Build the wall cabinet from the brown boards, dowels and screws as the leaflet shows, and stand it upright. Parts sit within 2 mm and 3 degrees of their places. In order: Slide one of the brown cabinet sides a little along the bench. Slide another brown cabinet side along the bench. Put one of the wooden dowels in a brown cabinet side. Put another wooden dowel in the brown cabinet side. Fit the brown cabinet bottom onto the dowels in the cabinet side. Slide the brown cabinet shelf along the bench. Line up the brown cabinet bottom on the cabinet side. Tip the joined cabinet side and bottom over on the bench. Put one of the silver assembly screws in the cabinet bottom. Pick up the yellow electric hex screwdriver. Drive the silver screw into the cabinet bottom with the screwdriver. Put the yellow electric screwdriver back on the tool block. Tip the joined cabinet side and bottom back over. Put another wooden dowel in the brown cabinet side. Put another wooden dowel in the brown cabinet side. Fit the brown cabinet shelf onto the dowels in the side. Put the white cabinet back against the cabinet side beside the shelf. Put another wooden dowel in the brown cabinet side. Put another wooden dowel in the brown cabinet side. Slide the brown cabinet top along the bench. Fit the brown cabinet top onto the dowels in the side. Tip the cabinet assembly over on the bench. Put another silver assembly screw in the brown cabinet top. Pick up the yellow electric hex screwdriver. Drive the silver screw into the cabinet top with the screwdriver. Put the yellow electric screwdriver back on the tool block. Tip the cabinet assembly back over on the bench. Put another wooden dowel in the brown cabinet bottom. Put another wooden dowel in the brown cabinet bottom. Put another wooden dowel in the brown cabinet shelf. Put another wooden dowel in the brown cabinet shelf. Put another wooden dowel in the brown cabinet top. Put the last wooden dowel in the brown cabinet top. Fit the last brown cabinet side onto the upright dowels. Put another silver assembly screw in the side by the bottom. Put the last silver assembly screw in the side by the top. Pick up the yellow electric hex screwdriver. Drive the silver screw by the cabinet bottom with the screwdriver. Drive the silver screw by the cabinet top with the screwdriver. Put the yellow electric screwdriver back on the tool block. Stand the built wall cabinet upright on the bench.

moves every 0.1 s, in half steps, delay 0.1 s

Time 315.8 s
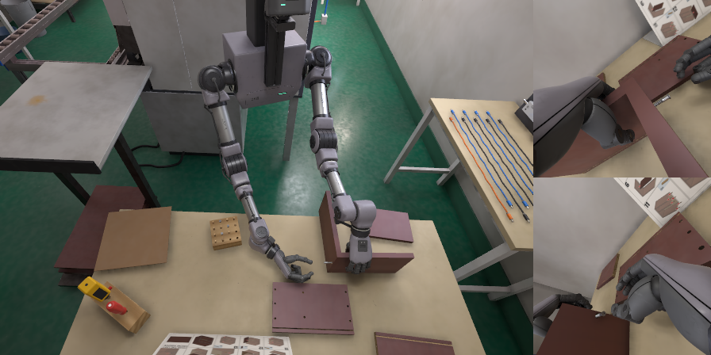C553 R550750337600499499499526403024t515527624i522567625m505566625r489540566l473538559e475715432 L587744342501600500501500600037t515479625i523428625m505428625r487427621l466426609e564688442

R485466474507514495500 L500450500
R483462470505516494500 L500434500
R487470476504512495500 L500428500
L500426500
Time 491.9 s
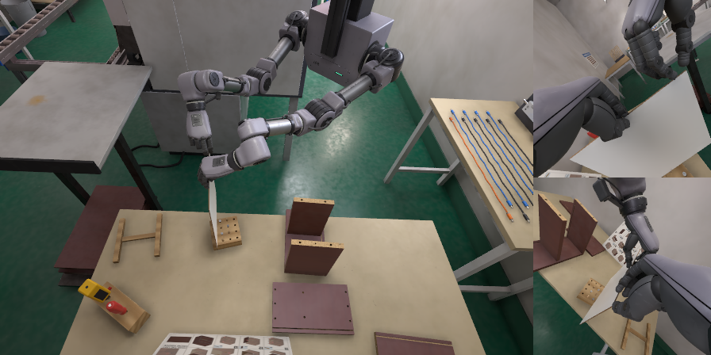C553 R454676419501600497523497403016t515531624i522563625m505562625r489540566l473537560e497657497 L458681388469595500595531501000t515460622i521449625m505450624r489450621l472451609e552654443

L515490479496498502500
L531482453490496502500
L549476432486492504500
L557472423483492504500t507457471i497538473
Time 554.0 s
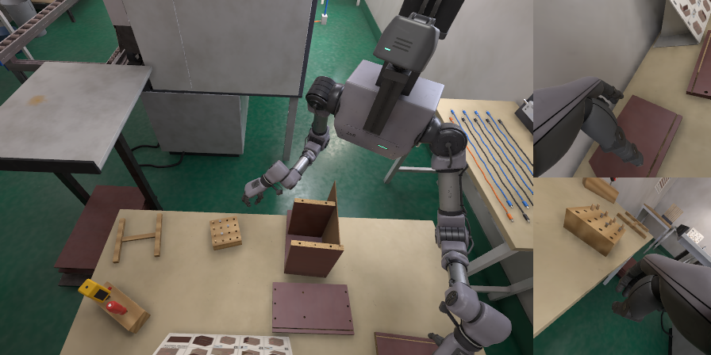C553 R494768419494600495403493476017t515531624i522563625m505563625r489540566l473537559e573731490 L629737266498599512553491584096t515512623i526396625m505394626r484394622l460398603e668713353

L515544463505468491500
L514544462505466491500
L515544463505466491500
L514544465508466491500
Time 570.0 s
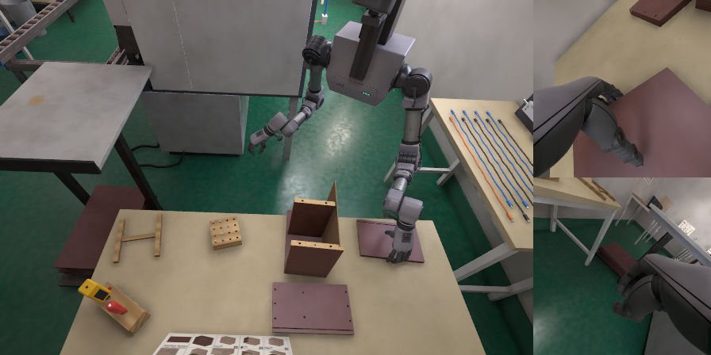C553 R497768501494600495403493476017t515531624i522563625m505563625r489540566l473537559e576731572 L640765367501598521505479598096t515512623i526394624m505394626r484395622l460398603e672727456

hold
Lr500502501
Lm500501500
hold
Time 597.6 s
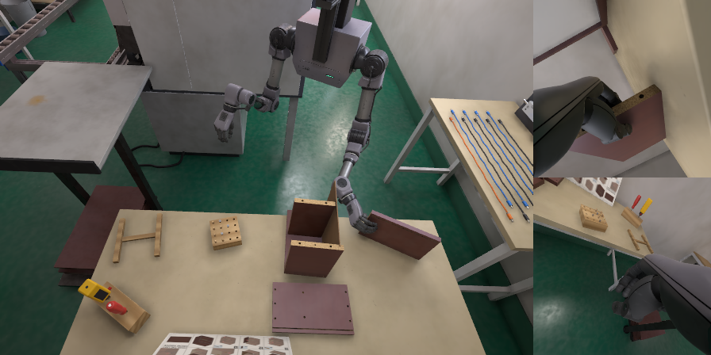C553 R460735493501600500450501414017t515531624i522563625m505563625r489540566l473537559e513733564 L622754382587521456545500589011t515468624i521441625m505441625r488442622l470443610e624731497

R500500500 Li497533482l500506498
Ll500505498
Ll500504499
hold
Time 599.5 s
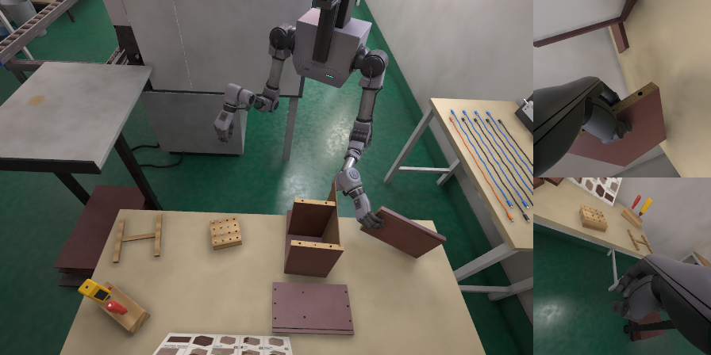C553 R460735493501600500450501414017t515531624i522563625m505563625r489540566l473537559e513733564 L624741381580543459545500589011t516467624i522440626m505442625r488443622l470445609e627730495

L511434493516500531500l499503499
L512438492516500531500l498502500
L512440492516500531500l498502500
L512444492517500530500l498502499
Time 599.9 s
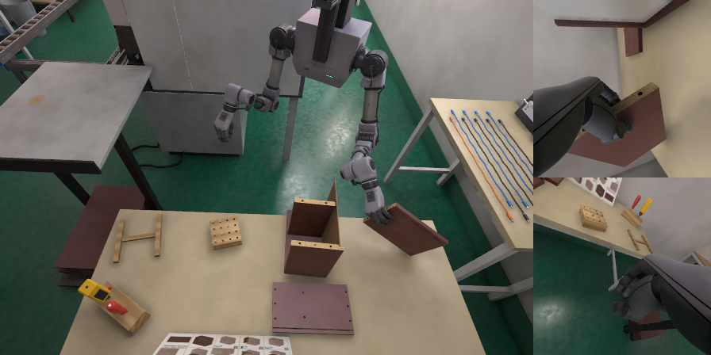C553 R460735493501600500450500414017t515531624i522563625m505563625r489540566l473537559e513733564 L626729380567565465546500589011t516467624i522440626m505442625r488443622l470445609e634726486

L515446492517498530500l499503499
L516446490516498531500l498502499
L519450490514500530500i497535480l498501500
L519454490514500530500t508447463l498501500
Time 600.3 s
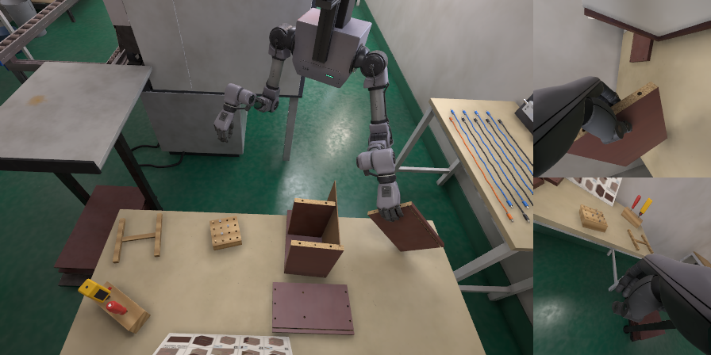C553 R460735493501600500450500414017t515531624i522563625m505563625r489540566l473537559e513733564 L629719379550583474545500589011t516467624i522441626m505442625r488443622l470445609e646717475

L518456491514500530500l498501500
L519458490516500531500l498502499
L520462488516500531500l498503499
L520466488514500530500l498502500
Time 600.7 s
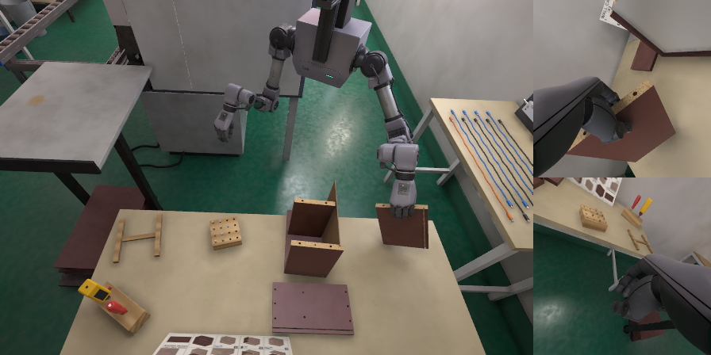C553 R460735493501600500450500414017t515531624i522563625m505563625r489540566l473537559e513733564 L632711377530594485545500589011t516467624i522441626m505442625r488443622l470445609e662703469

L522470490514500530500l498501500
L522474490514500530500l498502500
L523478488516500531500l498502499
L522482487516500531500l498502499
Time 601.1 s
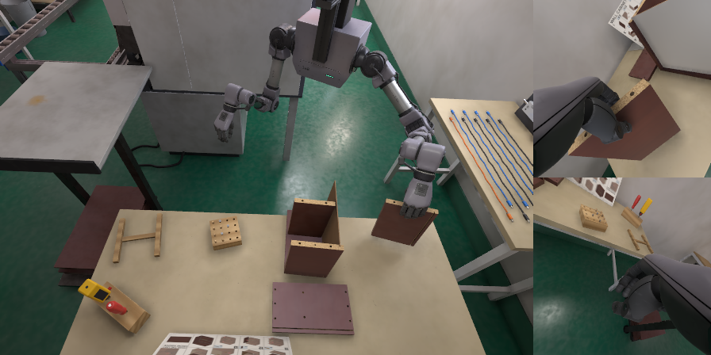C553 R461735493501600500450501414017t515531624i522563625m505563625r489540566l473537559e513733564 L635706376508600497545500589011t516467624i522441626m505442625r488443622l470445609e675688467

L520486488514500530500l498502500
L519490490512498526500l498500500
L516492490510498522500l498501500
L512496492509500518500l498502500
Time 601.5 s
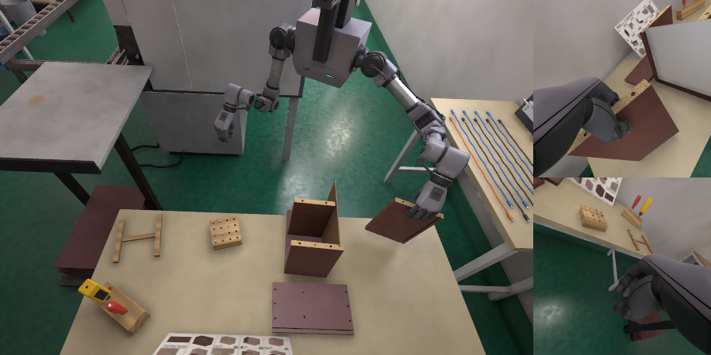C553 R461735493501600500450501414017t515531624i522563625m505563625r489540566l473537559e513733564 L638705374488599507545500589011t515467624i522441626m505442625r488444621l470444609e679681466

L509496495505500512500l498501500
L505496497502500507500l498502500
L501498498500500503500l498502499
Ll498502499
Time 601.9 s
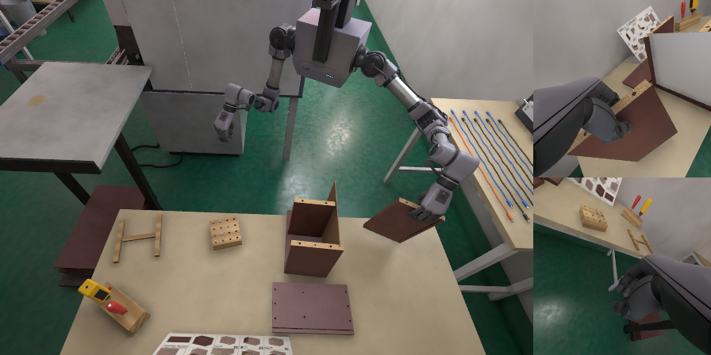C553 R460735493501600500450501414017t515531624i522563625m505563625r489540566l473537559e513733564 L639705373481598509545500589011t515467624i522441626m505442625r488444621l470445609e679680466

L500496500l498502500
L502492501l497500500
L502474510503506497500l497501500
L505454519504512495500l498502500
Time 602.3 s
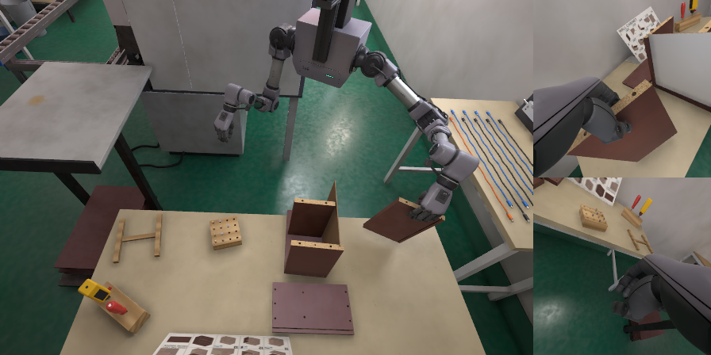C553 R460735493501600500450501414017t515531624i522563625m505563625r489540566l473537559e513733564 L639703374482598510547499588011t515467624i522441626m505442625r488444621l470444609e680679466

L505442522505516494500l497501500
L505446522507516495500l498502500
L501466514l498502500
L502486504l497502500
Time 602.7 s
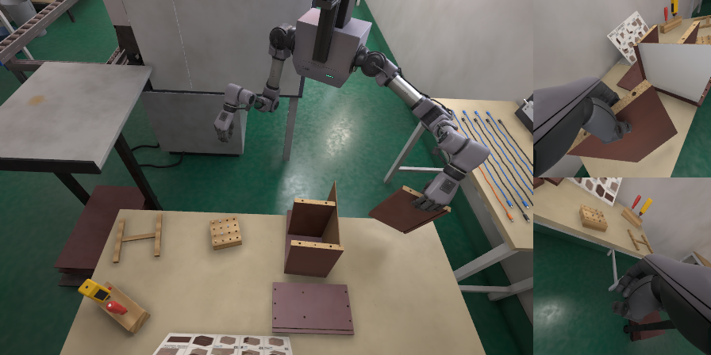C553 R460735493501600500450500414017t515531624i522563625m505563625r489540566l473537559e513733564 L640693379487598515555495583011t515467624i522441626m505442625r488444621l470445609e681674465

Ll498502499
Ll497503499
Ll497502500
Ll497501500
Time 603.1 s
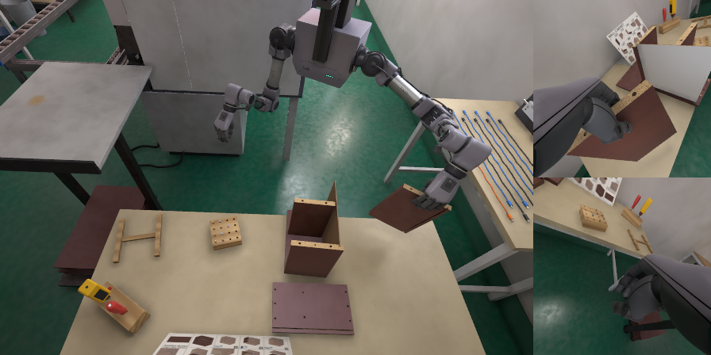C553 R460735493501600500450501414017t515531624i522563625m505563625r489540566l473537559e513733564 L640693379486598515555495583011t515467624i522441626m505442625r488444621l470445609e681674465

Lt509447463l497501500
Ll497502500
Ll497502500
Ll497502500
Ll497502499
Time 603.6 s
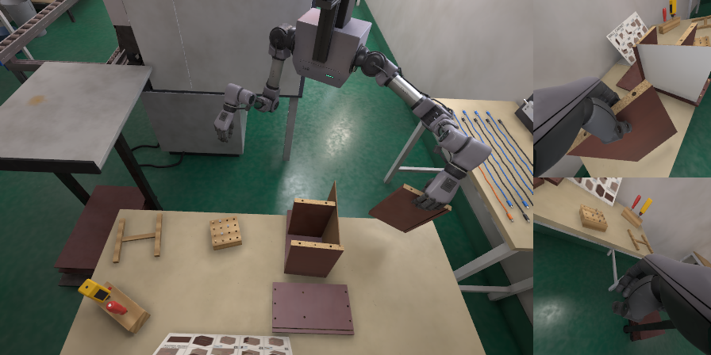C553 R460735493501600500450501414017t515531624i522563625m505563625r489540566l473537559e513733564 L640693379486598515555495583011t516467624i522441626m505442625r488444621l470445609e681674465

Ll497502499
Ll497502500 B501499501
Ll497500500 B502494503
Ll497501500 B504486505
Ll497502500 B506477508
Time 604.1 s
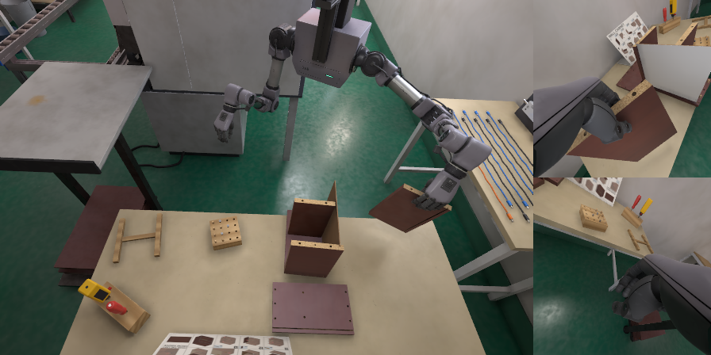C553 R460735492501600500450501413017t515531624i522563625m505563625r489540566l473537559e510733564 L640693379486598515554495584011t515467624i522441626m505442625r488444621l470444609e679674466

Ll497501500 B509470511
L498498499l497502500 B511462514
Ll497502499 B513457516
Ll497502500 B515452518
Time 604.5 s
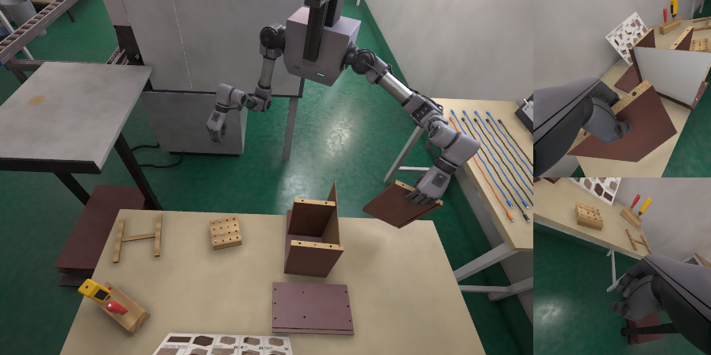C553 R448735492501600500453500412017t515531624i522563625m505563625r489540566l473537559e494733565 L632693385486598514551495586011t515467624i522441626m505442625r488444621l470444609e667674474

Lm500514493l497501500 B517446521
Ll496501500 B518441522
L497498500l497502500 B519438523
Ll497502500 B520434525
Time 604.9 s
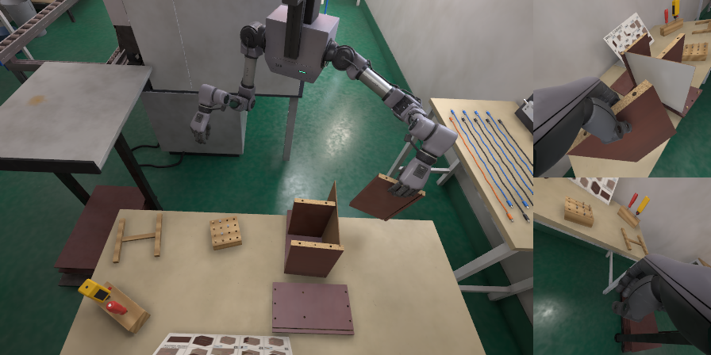C553 R428735489501600500459501409017t515531624i522563625m505563625r489540566l473537559e469733565 L618693394485598513546495589011t515467624i522441626m505442625r488444621l470444609e647674485

Ll497502500 B521433526
Li497536479l497502499 B522431526
Ll497502499 B521432525
Lt509447464l496502500 B521431526
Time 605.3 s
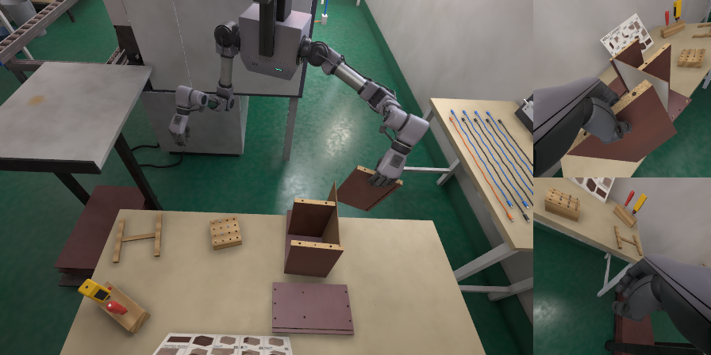C553 R403735484501600500466501406017t515531624i522563625m505563625r489540566l473537559e439733563 L601693404484598512539495592011t515467624i522441626m505442625r488444621l470445609e623674497

Ll496500500 B521432526
Ll496501500 B520436524
Ll496501500 B519440522
Ll496501500 B518443521
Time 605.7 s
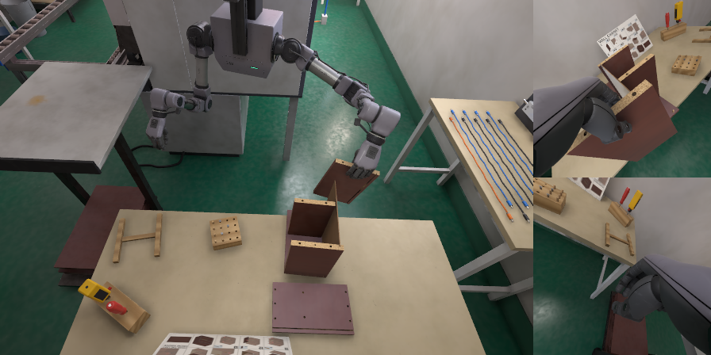C553 R380735477501600500473501404017t515531624i522563625m505563625r489540566l473537559e410733559 L583693412483598511532495595011t516467624i522441626m505442625r488444621l470444609e598674506

Ll496501500 B516449520
Ll496501500 B514454518
Ll500502500 B512459516
B510465513
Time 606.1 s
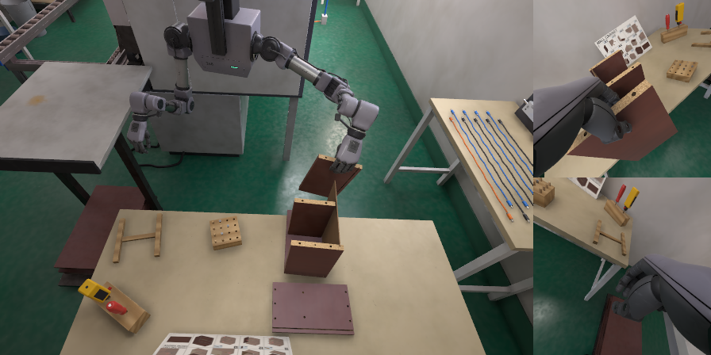C553 R363735471501600500479501402017t515531624i522563625m505563625r489540566l473537559e389733554 L569693417482598510526495596011t516467624i522441626m505442625r488444621l470444609e580674512

B508472510
B506479507
Ll500503499 B504488505
hold
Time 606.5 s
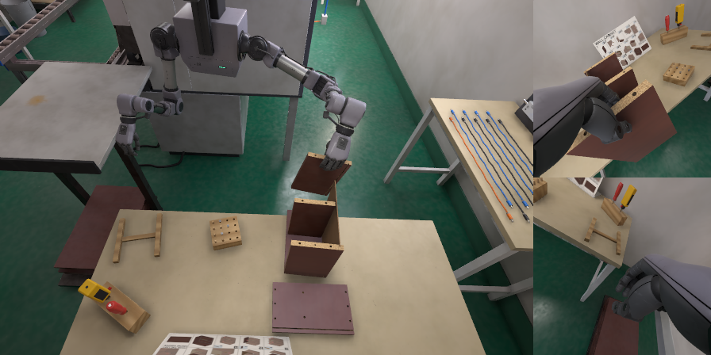C553 R354735467501600500481501402017t515531624i522563625m505563625r489540566l473537559e379733552 L562693419482598509524495597011t516467624i522441626m505442625r488444621l470445609e571674514

hold
Ll500501500
hold
hold
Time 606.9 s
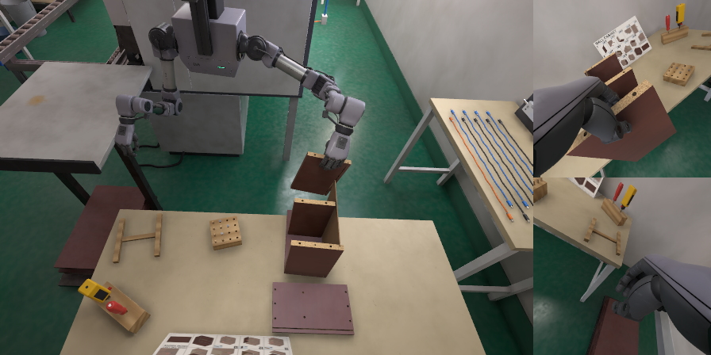C553 R355735467501600500482501402017t515531624i522563625m505563625r489540566l473537559e380733551 L562693420482598509524495597011t516467624i522441626m505442625r488444621l470445609e571674514

Ll500502499
hold
hold
L486504491495498493500
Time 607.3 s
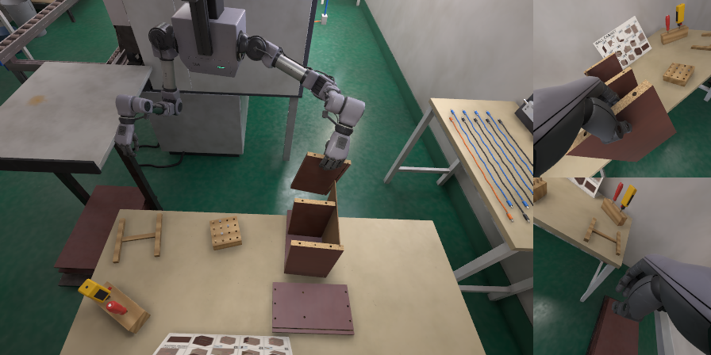C553 R354735467501600500482501402017t515531624i522563625m505563625r489540566l473537559e379733551 L562693420482598509524495597011t516467624i522441626m505442625r488444621l470445609e571674514

L472514484490498487500i497536479l499501500
L457526477484498482500
L455530473483496480500
L468530470489498485500
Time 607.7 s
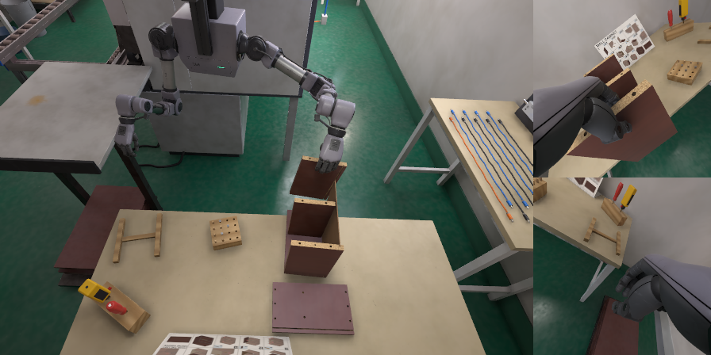C553 R354735467501600500482501402017t515531624i522563625m505563625r489540566l473537559e379733551 L556698416492600501522501598011t516467624i522441626m505442625r488444621l470445609e568681514

L483526473
L495518478498500499500
L500512484
L501506490
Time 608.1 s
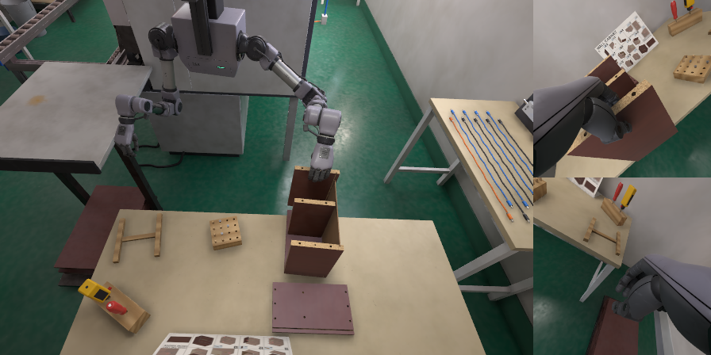C553 R354735467501600500482500402017t515531624i522563625m505563625r489540566l473537559e380733551 L553703410497600497521504598011t516467624i522441626m505442625r488444621l470445609e561690509

hold
hold
Lt508448464l499502499
hold
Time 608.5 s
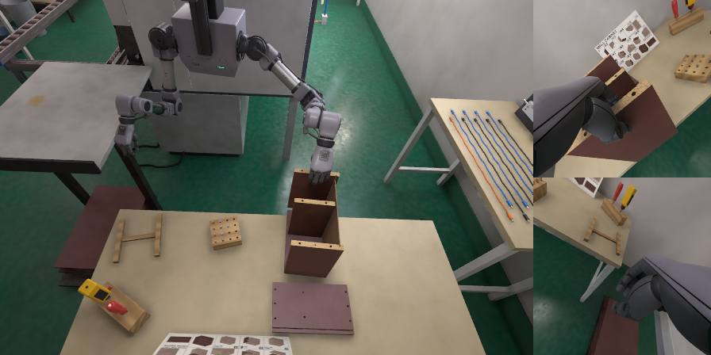C553 R354735467501600500482501402017t515531624i522563625m505563625r489540566l473537559e379733551 L552704410497600497521504598011t516467624i522441626m505442625r488444621l470445609e561690509

hold
L501498498501498498500l499501500
L501500496503498497500
L500500494
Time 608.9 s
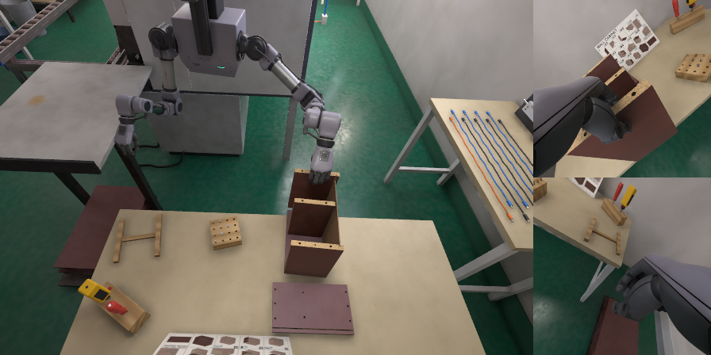C553 R354735467501600500482501402017t515531624i522563625m505563625r489540566l473537559e379733551 L553705409498600498520503598011t515467624i522441626m505442625r488444621l470444609e560691508

hold
hold
hold
hold
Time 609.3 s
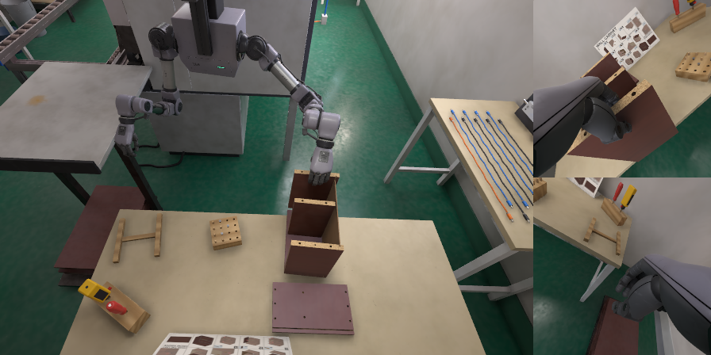C553 R354735467501600500482501402017t515531624i522563625m505563625r489540566l473537559e379733551 L553705409498600498520502598011t515467624i522441626m505442625r488444621l470444609e559691507

hold
Lt508448465l499502499
L500498497
L500498494l499501500
L500498494
L500496494500500497500
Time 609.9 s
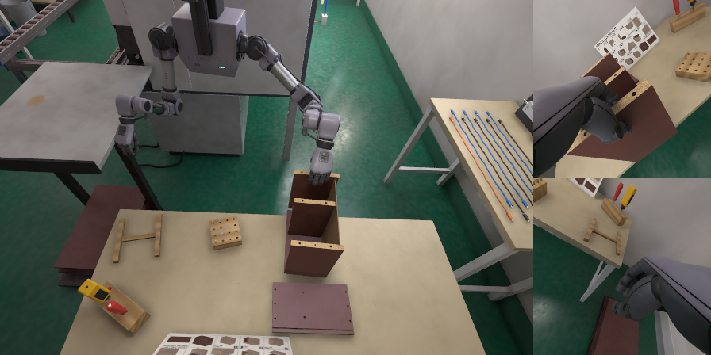C553 R354735467501600500482501402017t515531624i522563625m505563625r489540566l473537559e379733551 L552705408498600498520502598011t515467624i522441626m505442625r488444621l470444609e558692506

L501496496l499502499
L501496496i497536478l499502499
hold
L503496500l499501500
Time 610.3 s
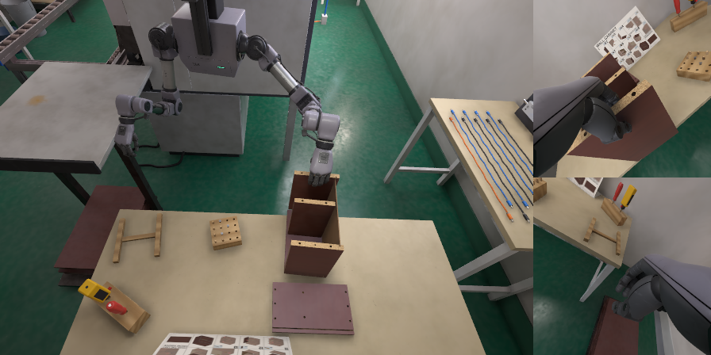C553 R354735467501600500482501402017t515531624i522563625m505563625r489540566l473537559e379733551 L552705408499600498520502598011t515467624i522441626m505442625r488444621l470445608e557692505

L504496498l499500500
Ll499501500
hold
hold
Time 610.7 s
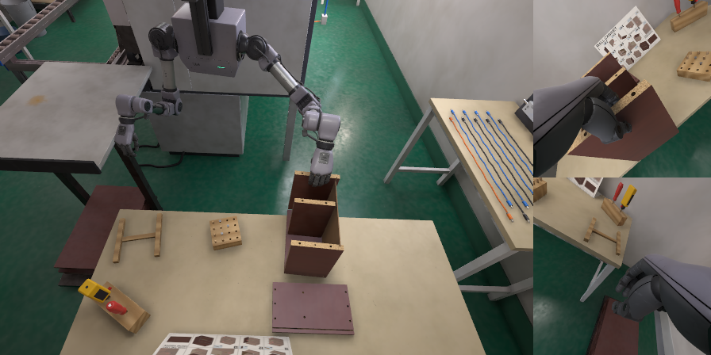C553 R354735467501600500482501402017t515531624i522563625m505563625r489540566l473537559e379733551 L553705407499600498520502598011t515467624i522441626m505442625r488443621l470444609e557692505

hold
L500496497i497536478l499502500
Lt509448465i497536478l499502500
Li497536478l499502500
Li497536478l499502499
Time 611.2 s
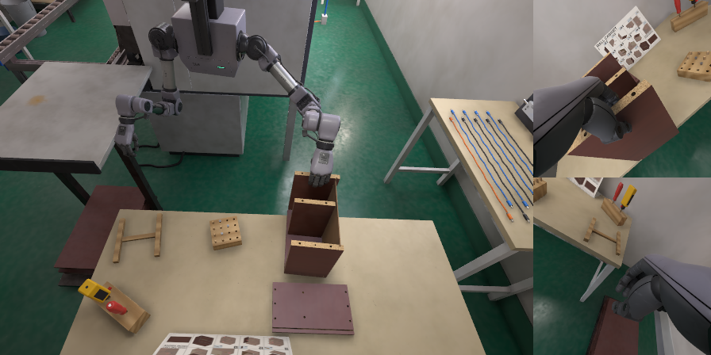C553 R354735467501600500482501402017t515531624i522563625m505563625r489540566l473537559e379733551 L553705407499600498520502598011t516467624i522441626m505442625r488444621l470445609e556692505

Li497536478m500513494l499503499
Li497536478l499502499
Lt508448465i497536478l499501500
Li497536478l499501500
Li497536478l499501500
L501498498i497536478l499502500
L500498497497500500500i497536478l499502500
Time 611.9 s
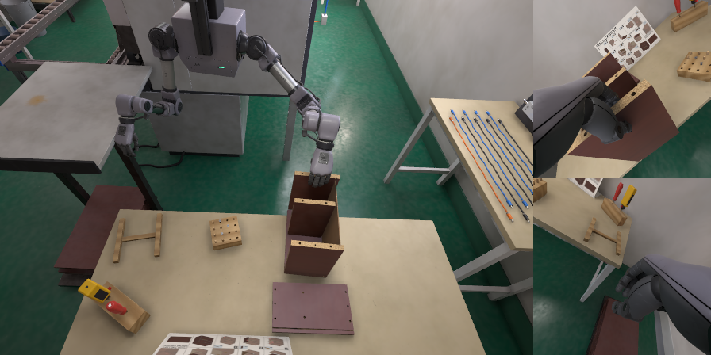C553 R354735467501600500482501402017t515531624i522563625m505563625r489540566l473537559e379733551 L553705407499600498520502598011t516467624i522441626m505442625r488444621l470445609e556693505

Li497536478l499502499
Li497536478l499503499
Li497536478l499502499
Li497536478l499501500
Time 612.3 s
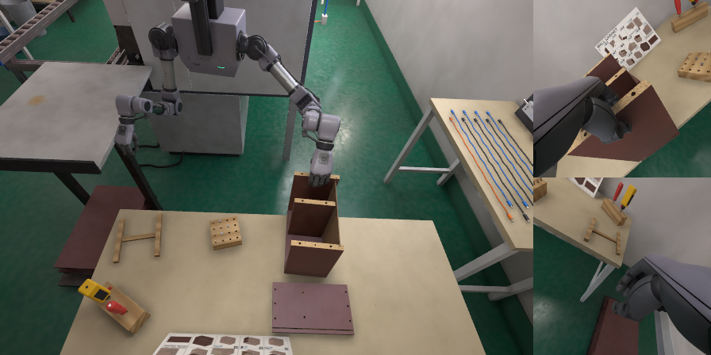C553 R354735467501600500482501402017t515531624i522563625m505563625r489540566l473537559e379733551 L552705407498600497520503598011t516467624i522441626m505442625r488444621l470445608e557693505

Li497536478l499501500
Li497536478l499501500
Li497536478l499502499
L501496498i497536478l499502499
L501496498500502500500i497536478l499502500
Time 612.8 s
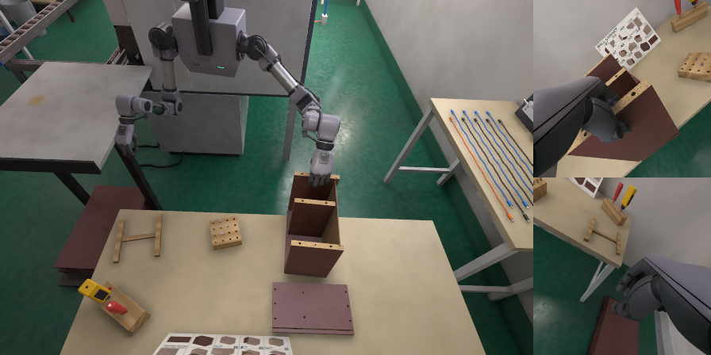C553 R354735467501600500482501402017t515531624i522563625m505563625r489540566l473537559e379733551 L553705407498600497520503598011t516467624i522441626m505442625r488444621l470445608e557693505

Li497536478l499501500
Li497536478l499501500
Li497536478l499502499
Lt508448466i497536478l499502499
Li497536478l499502500
Li497536478l499501500
Li497536478l499501500
